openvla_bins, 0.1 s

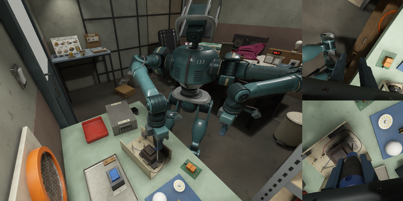R 27 186 601, 4 83 55, 38 50 -78, 32. L 339 142 648, 4 82 57, -68 44 -59, 26. Base. Camera 662, -3 -83 -56

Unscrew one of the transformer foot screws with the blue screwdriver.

128 128 128 130 166 152 0 128 128 128 128 128 128 60 128 128 128
